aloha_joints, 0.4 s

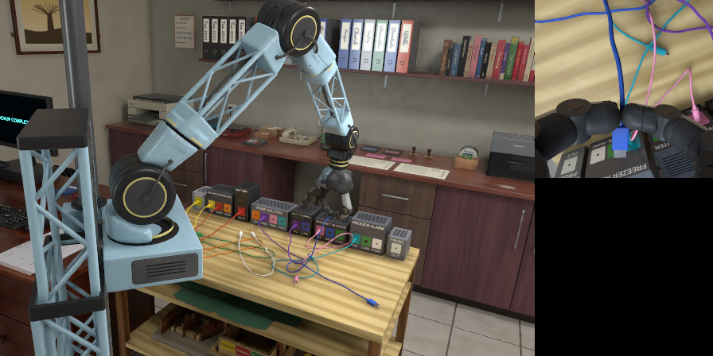R joints -2 40 23 103 -17 40 -74, 687 239 990, 0 7 -100, -30 95 7, 0, tips 0 -15 158, 30 107 170, 0 8 160, -30 107 170. Torso joints 585. Base. Camera -9 -986 1565, 33 89 -31, 94 -34 4
[-0.032, 0.694, 0.410, 1.797, -0.305, 0.691, -1.285, 0.00, 0.000, -0.015, 0.158, 0.030, 0.107, 0.170, 0.000, 0.008, 0.160, -0.030, 0.107, 0.170, 0.585, 0.000, 0.000, 0.000]

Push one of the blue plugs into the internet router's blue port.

[-0.080, 0.874, 0.454, 1.689, -0.439, 0.666, -1.503, 0.00, 0.000, -0.012, 0.156, 0.030, 0.107, 0.170, 0.000, 0.003, 0.157, -0.030, 0.107, 0.170, 0.585, 0.000, 0.000, 0.000]
